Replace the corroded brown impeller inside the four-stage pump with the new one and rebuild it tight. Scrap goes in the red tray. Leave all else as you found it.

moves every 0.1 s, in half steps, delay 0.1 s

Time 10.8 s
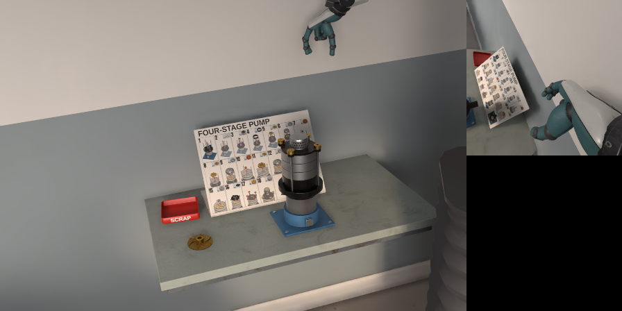C525 R567599643500600500424500565070t515504624i524589626m506590625r490540566l478539560e646530577

R465622512502516500500
R465604489502516500500
R466582465502516500500
R468562443500516502500
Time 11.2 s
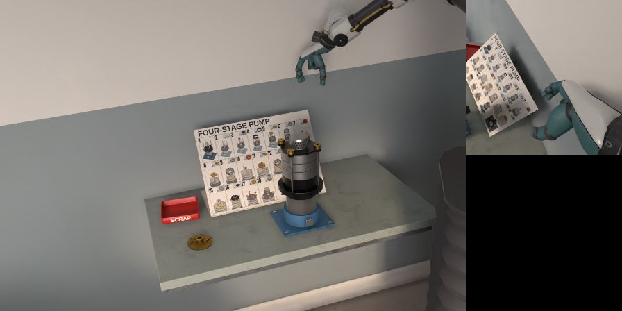C525 R559621643501600500431500573070t515504624i524589626m506590625r490540566l478539560e633535578

R472538421500516502500
R472516405500514502500
R469502388502514502500
R467498377502514500500
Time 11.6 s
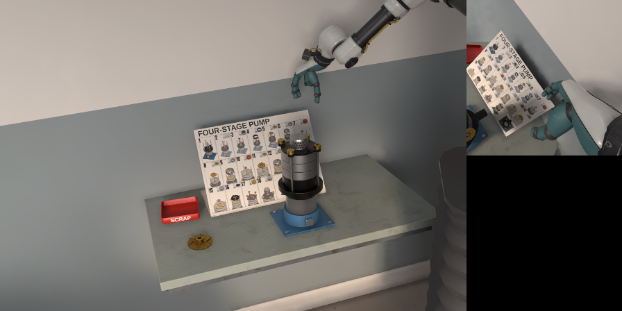C525 R554627626500600500439500579070t515504624i524589626m506590625r490540566l478539560e633535578

R465496367500516500500
R465496365500516500500
R466496369498516502500
R469498378498514500500
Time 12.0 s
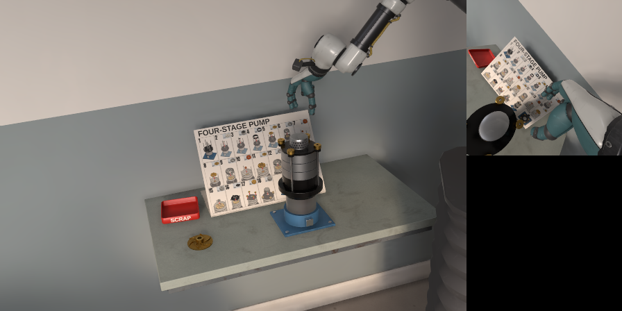C525 R547627600500600501447500585070t515504624i524589626m506590625r490540566l478539560e623526571

R476502402498512500500
R483510429500508500500
R491510462
hold
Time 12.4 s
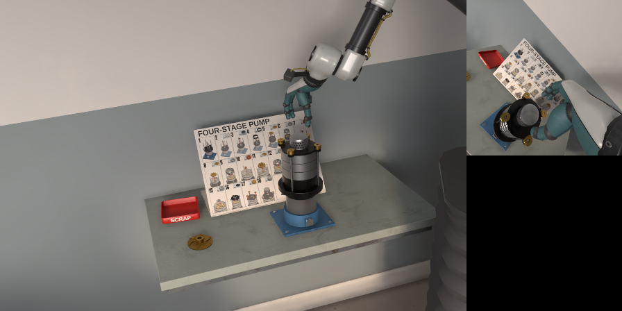C525 R542629585500600501453500588070t515504624i524589626m506590625r490540566l478539560e611521562

R503498496
hold
hold
hold
